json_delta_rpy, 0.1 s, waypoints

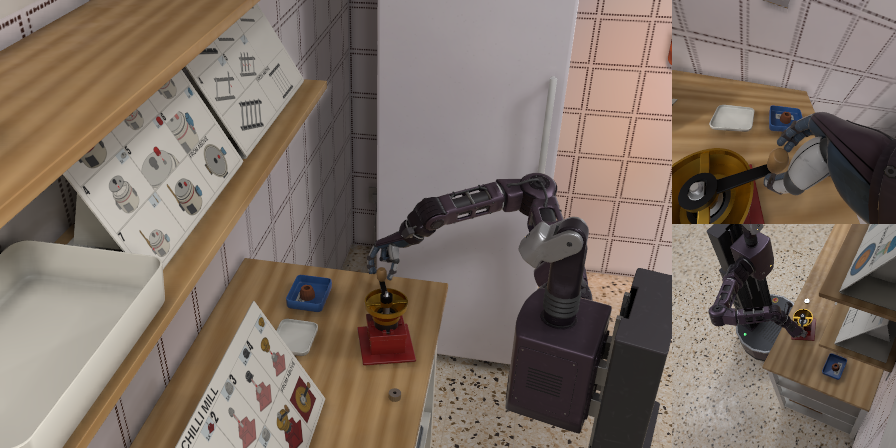R 515 -200 163, 2 42 -91, 98 -21 -7, 38, tips 13 14 105, 20 65 105, 6 64 105, -8 34 55, -18 33 50. Base. Camera -122 1212 1281, 40 -75 -53, -89 -46 -3

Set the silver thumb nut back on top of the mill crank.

{"arm": {"position": {"x": 0.0, "y": -0.5, "z": 12.5}, "grip": 0.49, "thumb": {"thumb_x": -0.1, "thumb_y": 0.2, "thumb_z": 0.0}, "index": {"index_x": 0.0, "index_y": 0.1, "index_z": 0.0}, "middle": {"middle_x": 0.0, "middle_y": -0.1, "middle_z": 0.0}, "ring": {"ring_x": 0.0, "ring_y": 0.0, "ring_z": -0.6}, "little": {"little_x": 0.4, "little_y": 0.3, "little_z": -0.8}}, "base": {"forward": 0.3, "left": -0.2, "turn_left": 0.0}}
